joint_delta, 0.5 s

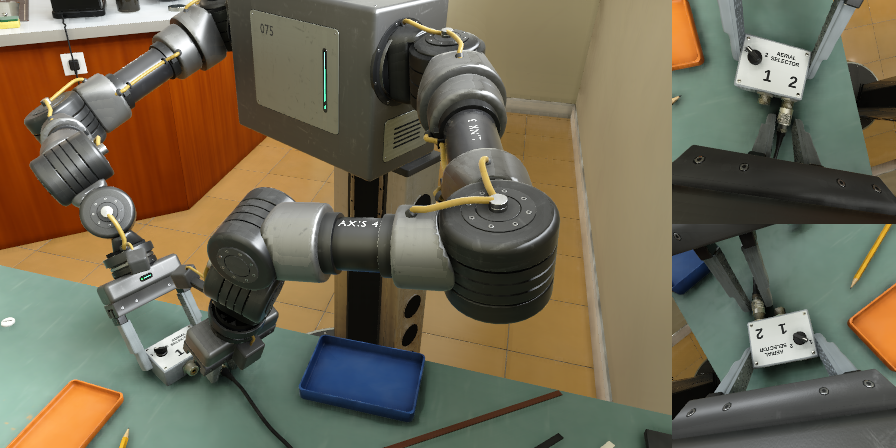R joints 69 5 -77 87 -65 -13 -110, 485 123 821, 0 57 -82, 100 1 0, 80. L joints 81 48 -93 116 -63 0 -113, 457 205 819, 0 -39 -92, -100 -1 0, 24. Torso joints 671. Base. Camera 739 712 1397, -60 -60 -53, -71 70 0

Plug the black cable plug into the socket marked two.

R498500498497501498498485 L497531500492501515460495 B500500500
